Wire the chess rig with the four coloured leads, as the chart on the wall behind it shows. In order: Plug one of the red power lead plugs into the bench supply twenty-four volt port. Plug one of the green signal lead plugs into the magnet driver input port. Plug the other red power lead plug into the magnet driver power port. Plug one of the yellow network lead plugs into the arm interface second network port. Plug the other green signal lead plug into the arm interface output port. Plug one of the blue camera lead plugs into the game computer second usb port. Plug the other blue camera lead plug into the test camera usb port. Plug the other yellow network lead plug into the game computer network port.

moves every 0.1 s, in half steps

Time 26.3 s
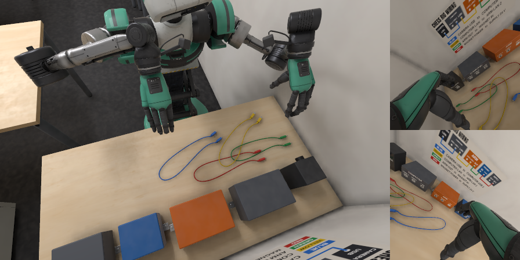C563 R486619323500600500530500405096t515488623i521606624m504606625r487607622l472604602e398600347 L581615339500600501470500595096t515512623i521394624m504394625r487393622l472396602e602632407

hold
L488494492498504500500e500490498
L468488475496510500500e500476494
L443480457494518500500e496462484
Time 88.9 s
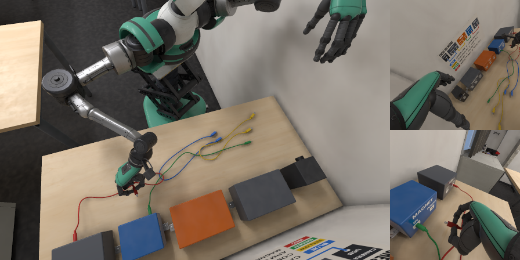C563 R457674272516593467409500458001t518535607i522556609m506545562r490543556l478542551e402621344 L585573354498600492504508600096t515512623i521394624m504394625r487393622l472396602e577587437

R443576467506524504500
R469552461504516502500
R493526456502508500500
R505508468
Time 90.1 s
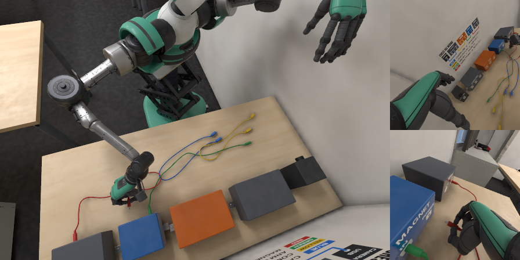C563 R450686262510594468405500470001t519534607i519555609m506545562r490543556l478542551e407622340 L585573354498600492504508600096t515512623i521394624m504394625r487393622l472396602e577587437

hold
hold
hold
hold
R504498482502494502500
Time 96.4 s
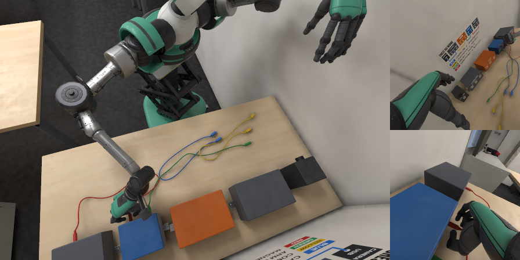C563 R454685249512595471408500461013t518527606i517567608m506543573r490541561l478539557e413623334 L585573354498600492504508600096t515512623i521394624m504394625r487393622l472396602e577587437

R479444558m500500502r500500502
R479442582500498500500r500500502l501500501e439494549
R504448590500488500500r500500502e447500547
R543456585500476502500r500500502l501500501e467504531
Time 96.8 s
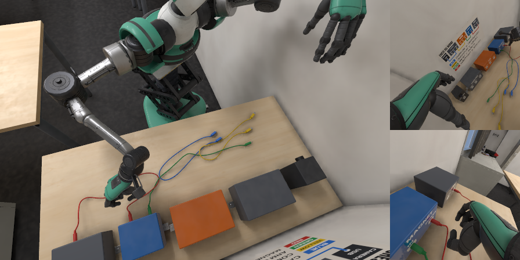C563 R451674264513595471409499458013t517528606i517567608m506543574r490541564l479539559e403622343 L585573354498600492504508600096t515512623i521394624m504394625r487393622l472396602e577588437

R575462571500468504500r500500502
R591468562498464504500
R601472556498460504500
R603476554498460504500
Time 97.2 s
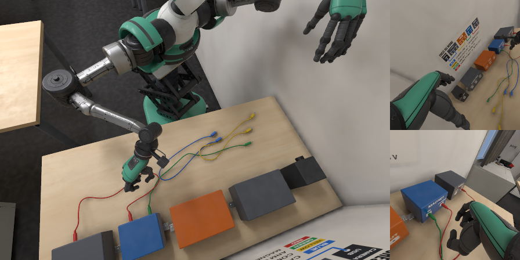C563 R468667277517595473422496437013t517528606i517567608m506543574r490541566l479539560e403622343 L585573354498600492504508600096t515512623i521394624m504394625r487393622l472396602e577587437

R603476556498458504500
R601478556498460504500
R599480556496460504500
R601482556496460502500
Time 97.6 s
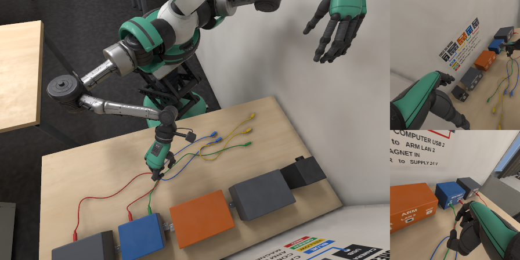C563 R486663287521595476440493420013t517528606i517567608m506543574r490541566l479539560e409621337 L585573354498600492504508600096t515512623i521394624m504394625r487393622l472396602e577587437

R601484556496458502500
R603488556496458502500
R601490556496460502500
R601492556496460500500e561496469
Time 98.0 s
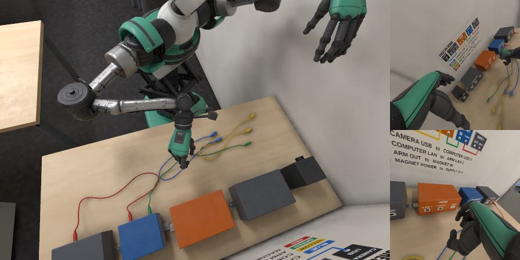C563 R509660300526595480468489406013t517528606i517567608m506543574r490541566l479539560e420622330 L585573354499600492504508600096t515512623i521394624m504394625r487393622l472396602e577587437

R603494556496460500500e562490471
R601496556494460500500e564492473
R595500554496462500500e564496477
R587500547496464500500
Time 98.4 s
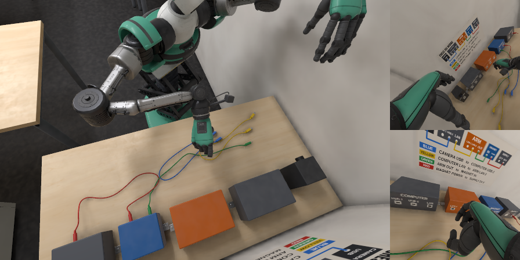C563 R530659311530594485495485401013t517528606i517567608m506543574r490541566l479539560e433620325 L585573354498600492504508600096t515512623i521394624m504394625r487393622l472396602e577588437

R573498539496470498500
R555498531496476498500
R532498519
hold
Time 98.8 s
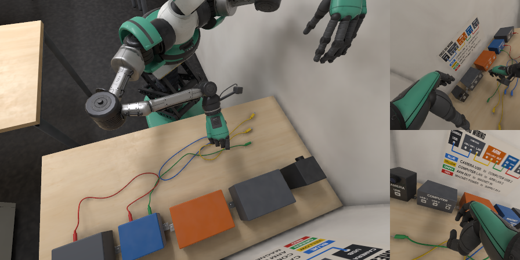C563 R542659317533594488512483402013t517528606i517567608m506543574r490541566l479539560e441620323 L585573354498600492504508600096t515512623i521394624m504394625r487393622l472396602e577587437

hold
R498500500
hold
hold
B500501499
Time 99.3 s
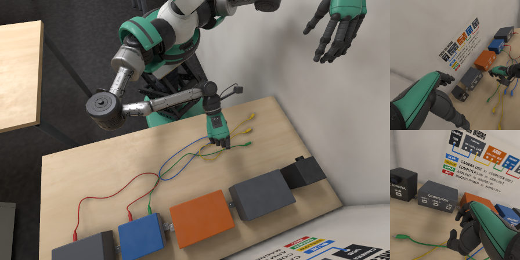C563 R542659317533594488512483402013t517528606i517567608m506543574r490541566l479539560e441620323 L585573354498600492504508600096t515512623i521394624m504394625r487393622l472396602e577587437

B499506490
B499515473
B498525455
B498533442
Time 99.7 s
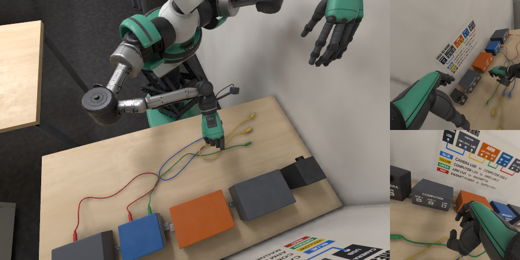C563 R537659317532594486507483402013t517528606i517567608m506543574r490541566l479539560e436620330 L582573351498600492509508599096t515512623i521394624m504394625r487393622l472396602e579587434

B498537435
B498536435
B498531443
B498523458
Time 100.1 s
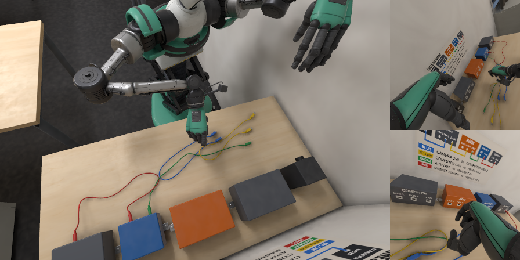C563 R521659320529594480488483402013t517528606i517567608m506543574r490541566l479539560e424620349 L571573345496600493528508596096t515512623i521394624m504394625r487393622l472396602e583587427

B499513477
hold
hold
hold
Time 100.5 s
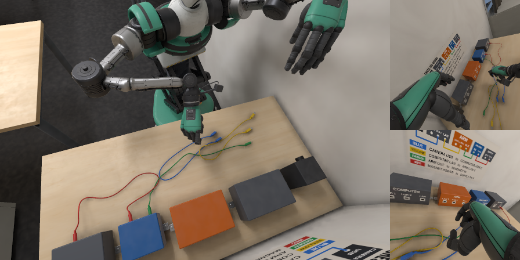C563 R517659320528594479484483403013t517528606i517567608m506543574r490541566l479539560e422620354 L568573344496600493532508594096t515512623i521394624m504394625r487393622l472396602e584587426

hold
hold
Rt500505506i503492502m499496503r500494499l502496500
Rt499515506i503493503m499500507
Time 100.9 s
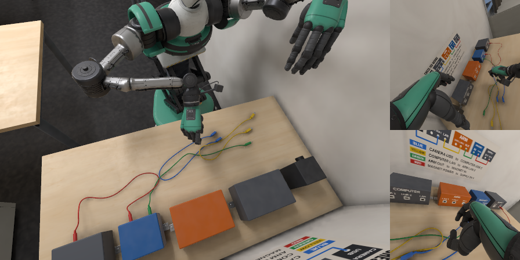C563 R517659320528594479484483403011t517528607i518565609m506543575r490540566l479539560e422620354 L568573344496600493532508594096t515512623i521394624m504394625r487393622l472396602e584587426

Rt501520501i503501504m499504510r500494500l502496501
Rt502523498i501507505m500505511r500496502l501498503
Rt504523495i500509505m500506510r500498502
Rt503516498i500506504m500507510l501499502
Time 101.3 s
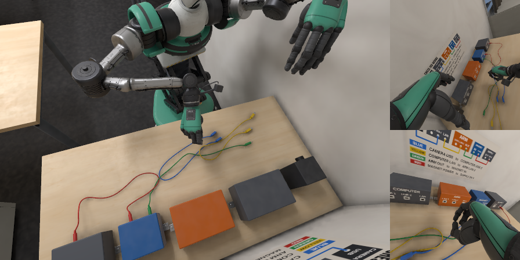C563 R517659320528594479484483403000t519553609i521568615m506546588r491533567l480534562e422620354 L568573344496600493532508595096t515512623i521394624m504394625r487393622l472396602e584587426

Rt501509500i500505503m499508510
Rt500502503i500504503m500509510
Rt499500504i499503503m500510509
Rt499499504i500504503m500511509
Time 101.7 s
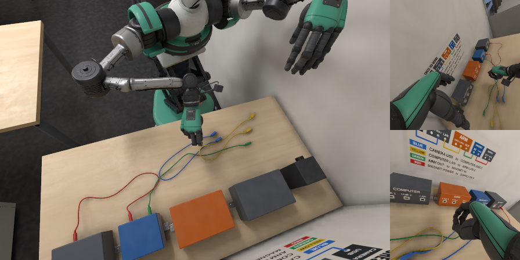C563 R517659320528594479484483403000t520561610i521573618m505555599r491533568l480533562e422620354 L568573344496600493532508595096t515512623i521394624m504394625r487393622l472396602e584587426

Rt499498503i500504503m500512508
Rt499498503i500505503m500512507
Ri500505502m500513506
Rt500497503i500506502m499512505
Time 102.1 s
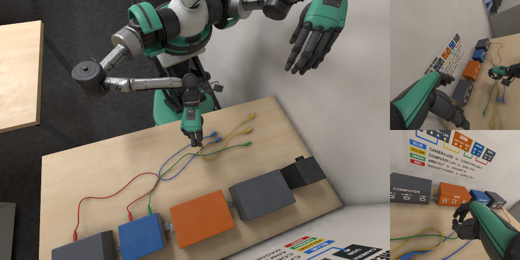C563 R517659320528594479484483403003t519558615i521580623m505571610r491533568l480533562e422620354 L568573344496600493532508595096t515512623i521394624m504394625r487393622l472396602e584587426

Rt500498502i500506502m499509505
Ri500505501m500506504
R498498502i500505501m500505504
Ri500506501m500505504
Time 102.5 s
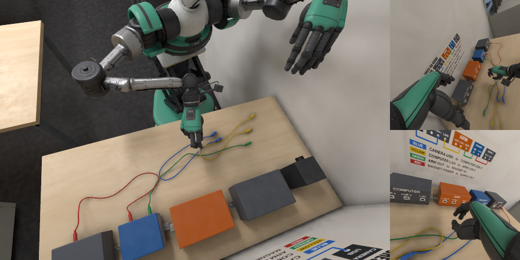C563 R517659320528594479484483403013t519556617i521587624m504581615r491533568l480533562e422620354 L568573344496600493532508595096t515512623i521394624m504394625r487393622l472396602e584587426

Rm500505504
R500500500i500504501m500505503
Ri500502500m500505503
R510502506500494500500m500505503
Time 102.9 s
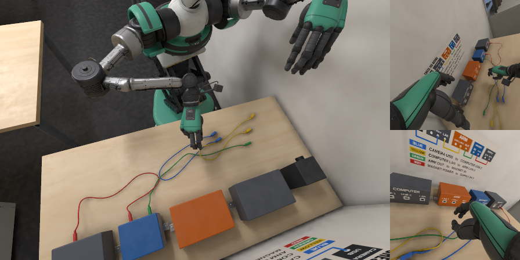C563 R517659320528594479484483403019t519556617i521593626m504588620r491533568l480533562e422620354 L568573344496600493532508595096t515512623i521394624m504394625r487393622l472396602e584587426

R528506520498484500500m500505503
R551512537496472500500m500505503
R571518551496460500500m500505502
R583522557496454500500m500505502
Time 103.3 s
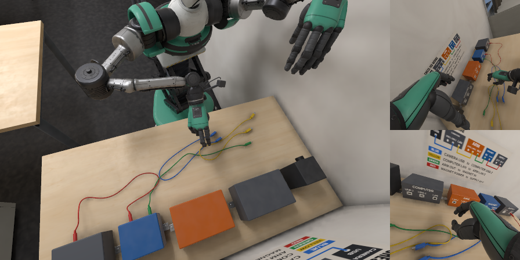C563 R526661327532593483501481402023t519556617i521593625m504595624r491533568l480533562e425621352 L568573344496600493532508595096t515512623i521394624m504394625r487393622l472396602e584587426

R585524559496450500500
R585528559494450500500
R585530559494452498500e542508485
R585534559496452498500m500501500
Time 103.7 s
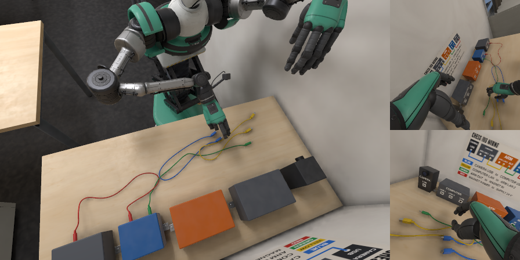C563 R544667339536593491534478408025t519556617i521593625m504598625r491533568l480533562e434624349 L568573344496600493532508595096t515512623i521394624m504394625r487393622l472396602e584587426

R585536557496452496500
R583540557496452496500
R581542557496454496500
R579544555496456496500
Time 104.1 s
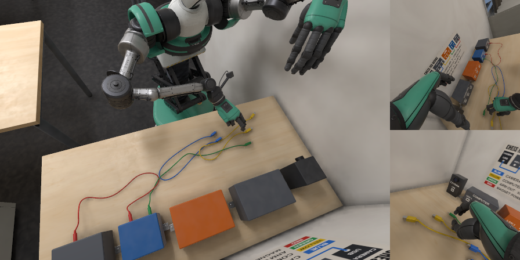C563 R561675351539592501561475425025t519556617i521593625m504599625r491533568l480533562e444628347 L568573344496600493532508594096t515512623i521394624m504394625r487393622l472396602e584587426

R573544551498458496500
R563538543498464496500
R551530535498470496500
R536520523498480498500e530502501
